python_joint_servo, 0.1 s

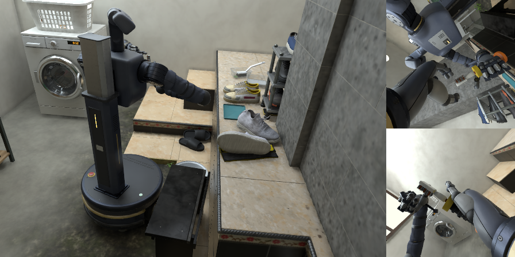R joints 50 38 -88 122 120 35 17, 430 83 854, 2 99 12, 99 -3 12, 0, tips 67 96 77, 21 47 90, 5 41 84, -11 40 80, -29 45 72. L joints 42 37 -22 97 142 -92 -147, 442 106 956, 16 -99 -2, 99 16 -2, 50, tips 15 -14 124, 23 -79 125, 6 -79 125, -10 -40 66, -22 -39 60. Torso joints 507. Base. Camera -1147 -963 1564, 78 33 -53, 42 -91 6
right.servo_j([0.872, 0.658, -1.543, 2.127, 2.097, 0.612, 0.300])
right.gripper.move(0.000)
right.move_thumb(0.067, 0.096, 0.077)
right.move_index(0.021, 0.047, 0.090)
right.move_middle(0.005, 0.041, 0.084)
right.move_ring(-0.011, 0.040, 0.080)
right.move_little(-0.029, 0.045, 0.072)
left.servo_j([0.735, 0.642, -0.380, 1.690, 2.484, -1.609, -2.557])
left.gripper.move(0.050)
left.move_thumb(0.015, -0.014, 0.124)
left.move_index(0.023, -0.079, 0.125)
left.move_middle(0.006, -0.079, 0.125)
left.move_ring(-0.010, -0.040, 0.066)
left.move_little(-0.022, -0.039, 0.060)
torso.move(0.507)
base.move(0.000, 0.000, 0.000)

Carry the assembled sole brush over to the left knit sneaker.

right.servo_j([0.874, 0.659, -1.543, 2.128, 2.100, 0.612, 0.298])
right.move_thumb(0.064, 0.095, 0.080)
right.move_index(0.021, 0.045, 0.086)
right.move_middle(0.005, 0.041, 0.078)
right.move_ring(-0.011, 0.040, 0.075)
right.move_little(-0.029, 0.046, 0.071)
left.move_thumb(0.015, -0.015, 0.124)
left.move_little(-0.021, -0.039, 0.059)
base.move(-0.006, 0.000, 0.000)
